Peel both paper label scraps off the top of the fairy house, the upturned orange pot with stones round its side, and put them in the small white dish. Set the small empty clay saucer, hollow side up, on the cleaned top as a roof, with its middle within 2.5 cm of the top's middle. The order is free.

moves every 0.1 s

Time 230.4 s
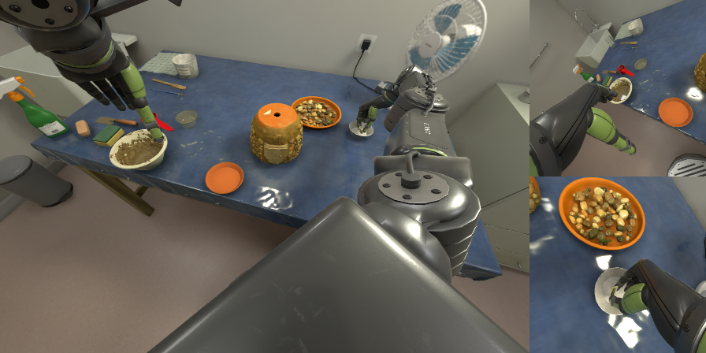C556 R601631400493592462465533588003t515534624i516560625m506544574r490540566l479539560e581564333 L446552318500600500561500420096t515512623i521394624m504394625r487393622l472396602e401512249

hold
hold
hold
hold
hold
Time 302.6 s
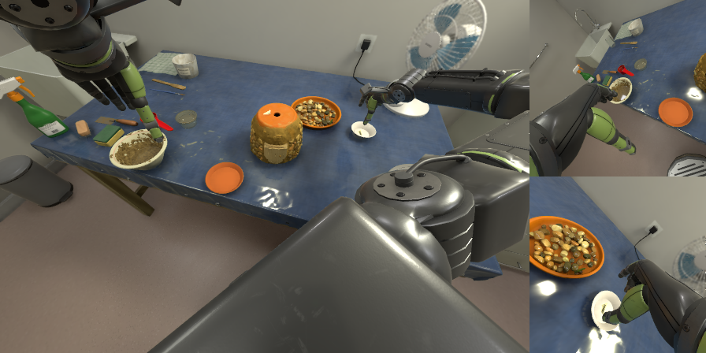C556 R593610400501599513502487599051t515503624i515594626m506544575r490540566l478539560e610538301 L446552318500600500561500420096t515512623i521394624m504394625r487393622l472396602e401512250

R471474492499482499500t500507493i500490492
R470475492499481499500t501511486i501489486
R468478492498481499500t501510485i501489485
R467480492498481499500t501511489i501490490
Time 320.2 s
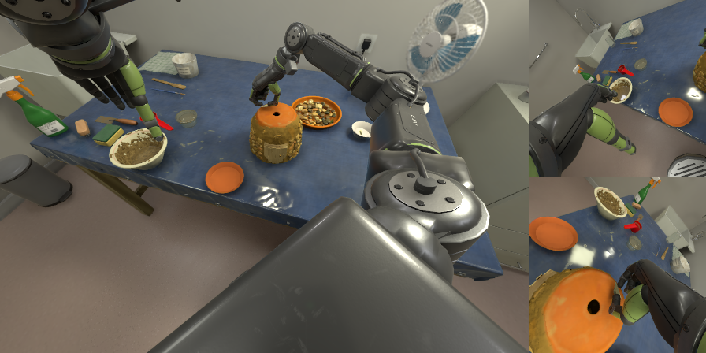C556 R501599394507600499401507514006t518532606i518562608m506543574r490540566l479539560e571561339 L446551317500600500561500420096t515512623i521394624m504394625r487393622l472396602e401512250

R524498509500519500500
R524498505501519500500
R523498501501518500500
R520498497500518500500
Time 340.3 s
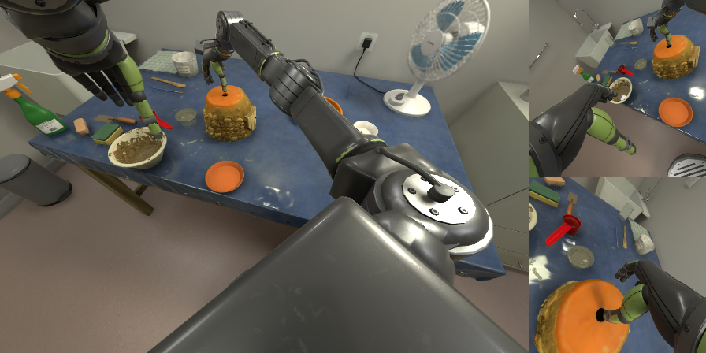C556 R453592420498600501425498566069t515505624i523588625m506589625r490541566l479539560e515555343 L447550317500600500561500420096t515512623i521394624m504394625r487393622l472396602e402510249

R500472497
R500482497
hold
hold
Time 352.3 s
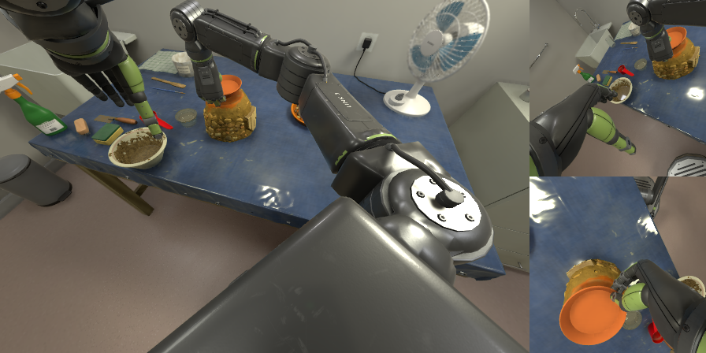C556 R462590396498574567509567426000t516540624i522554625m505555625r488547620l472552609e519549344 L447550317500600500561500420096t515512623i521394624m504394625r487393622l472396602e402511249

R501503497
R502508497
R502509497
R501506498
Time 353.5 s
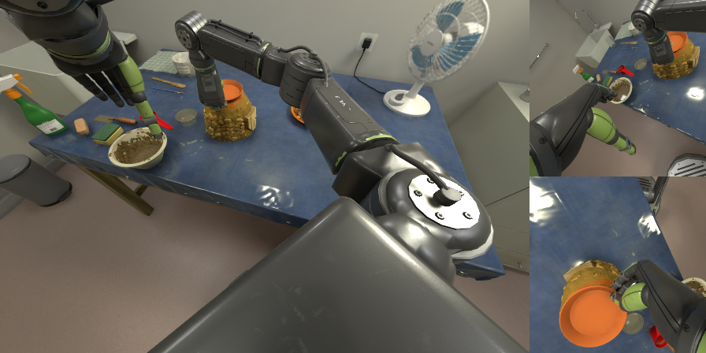C556 R462594395498574567509567426000t516539624i523554625m503554624r488548621l472552609e520551344 L447550317500600500561500420096t515512623i521394624m504394625r487393622l472396602e402511249

R500499498t500499500i499501500m499501500r500498499l500501500
Rt500498500i500504500m499503500r500501499l500504500
Rt500496499i500505500m499505500r500504499l500506500
Rt499485500i500515500m500514501r500519501l500517500
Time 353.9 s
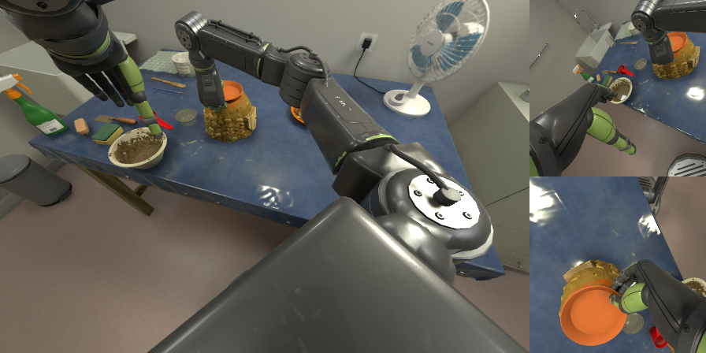C556 R462595395498574567509567426008t516535624i522559625m502558624r488550620l472557609e520551344 L447550317500600500561500420096t515512623i521394624m504394625r487393622l472396602e402511249

Ri499513500m501514501
Rt499491500i500511500l500509500
Ri499504500m501504500r500508501l500506500
Ri499501500m501501500
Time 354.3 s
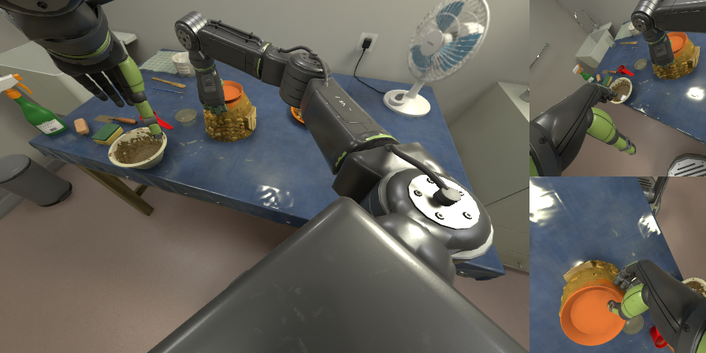C556 R462595395498574567509567426032t515524624i521571625m503570625r488568622l472571610e520551344 L447550317500600500561500420096t515512623i521394624m504394625r487393622l472396602e402511249

hold
Rr500502500
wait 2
R500498498
R500497498
R500496497
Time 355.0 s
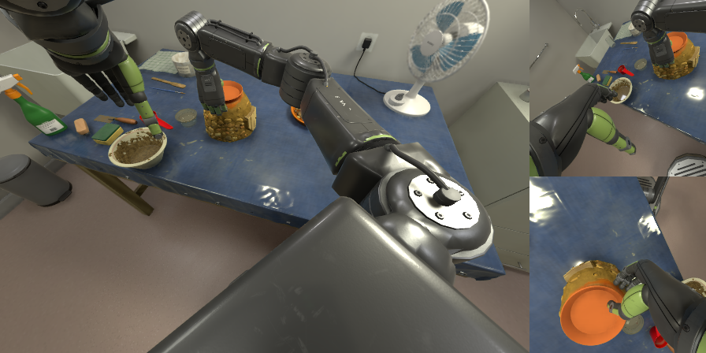C556 R462594395498574567509567426032t515523624i521571625m504570625r488571622l472573610e520551344 L447550317500600500561500420096t515512623i521394624m504394625r487393622l472396602e402511249

R500496497
R500496496
R501492495
R501487493
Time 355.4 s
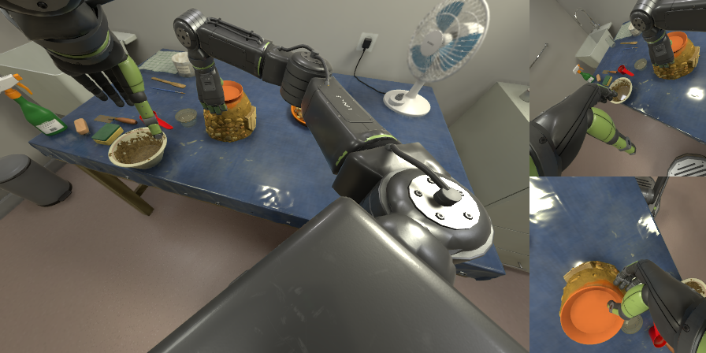C556 R462593394498574567509567426032t515523624i521571625m504570625r488571622l472573610e521551345 L447550317500600500561500420096t515512623i521394624m504394625r487393622l472396602e402511249

R500479490
R501473487
R506470482500505500500
R512470477500510500500e511487502
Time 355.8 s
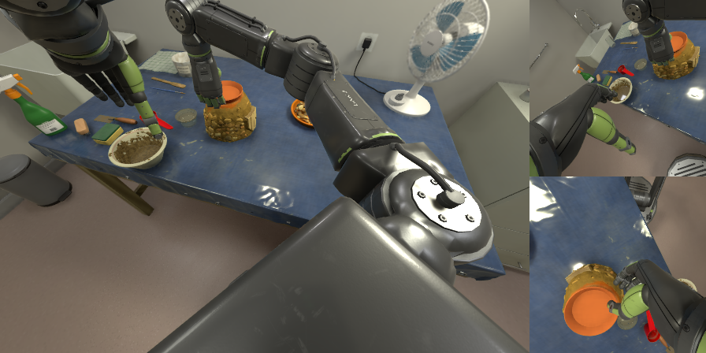C556 R464583389500574567507567426032t515523624i521571625m504570625r488571622l472573610e523547345 L447550317500600500561500420096t515512623i521394624m504394625r487393622l472396602e402511249

R519474473500513500500e522480502
R526479472500515500500e528477502
R532484474500518500500e534477500
R535487477499519500500e535479498
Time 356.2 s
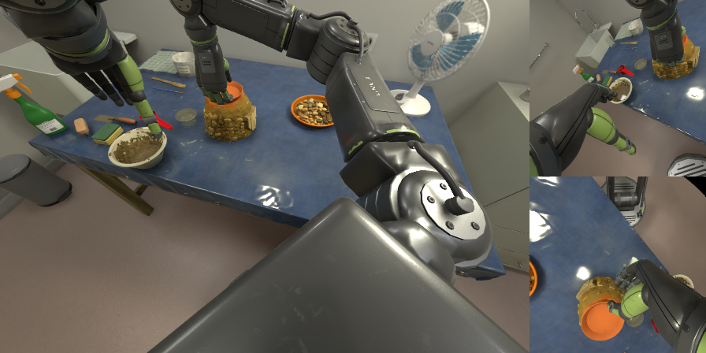C556 R475573378514574566491568427032t515523624i521571625m504570625r488571622l472573610e535538346 L447549317500600500561500420096t515512623i521394624m504394625r487393622l472396602e402510249

R537491481499519500500e535485497
R536495485499519500500e533494497
R529497489499516500500
R521498491500513500500
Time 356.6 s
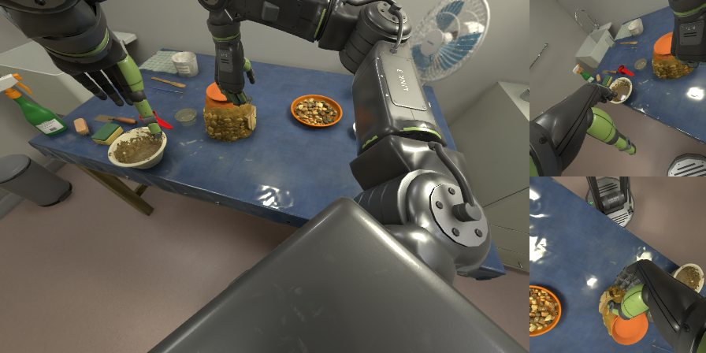C556 R490571372531574559472567431032t515523624i521571625m504570625r488571622l472573610e549534345 L447549318500600500561500420096t515512623i521394624m504394625r487393622l472396602e402510249

R511499494
hold
hold
hold
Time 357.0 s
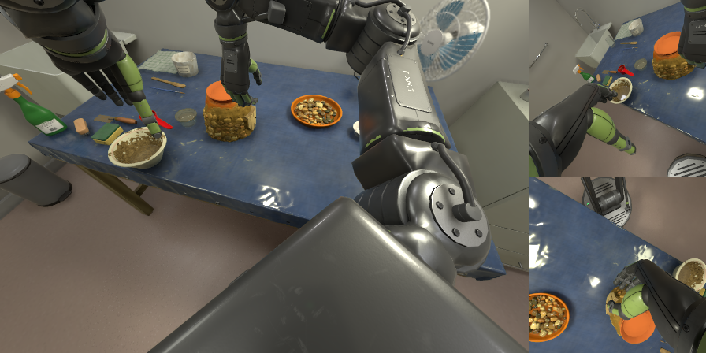C556 R493571370534574558468567433032t515523624i521571625m504570625r488571622l472573610e551534344 L446549318500600500561500420096t515512623i521394624m504394625r487393622l472396602e402510249

hold
hold
R500499499500501500500
hold
hold
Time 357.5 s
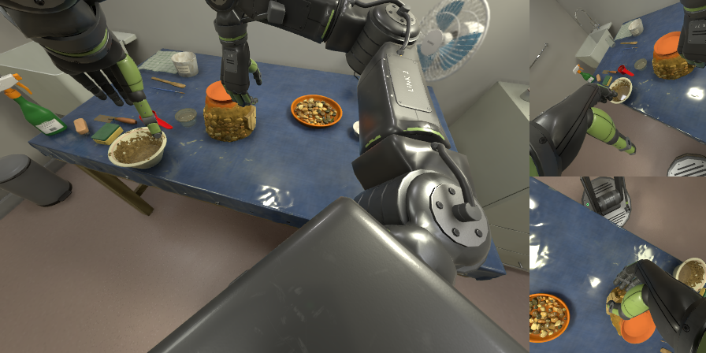C556 R493571370535574557467567433032t515523624i521571625m504570625r488571622l472573610e551534344 L446549318500600500561500420096t515512623i521394624m504394625r487393622l472396602e402510249

hold
hold
hold
hold
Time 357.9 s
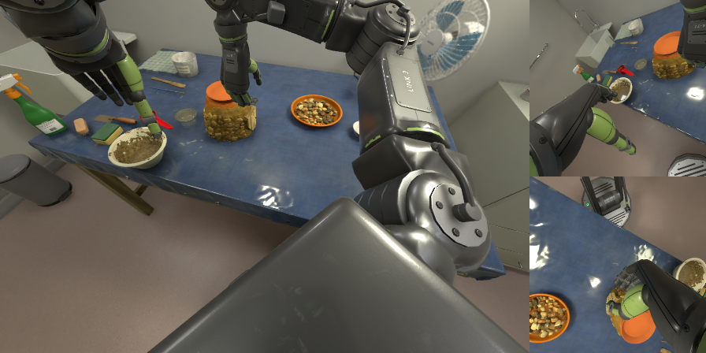C556 R493571370535574557467567433032t515523624i521571625m504570625r488571622l472573610e551534344 L447549318500600500561500420096t515512623i521394624m504394625r487393622l472396602e402510249

hold
hold
hold
hold
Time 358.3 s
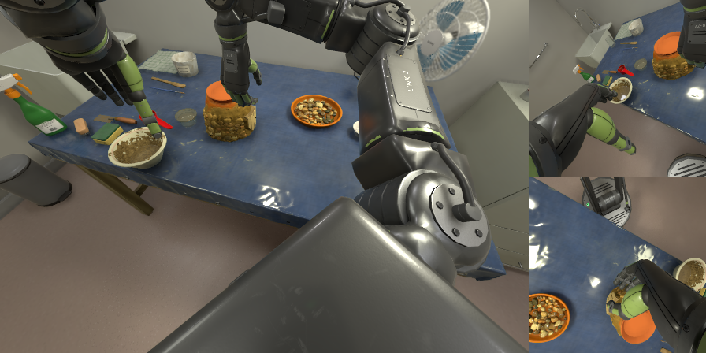C556 R493571370535574557467567433032t515523624i521571625m504570625r488571622l472573610e551534344 L447549318500600500561500420096t515512623i521394624m504394625r487393622l472396602e402510249

done
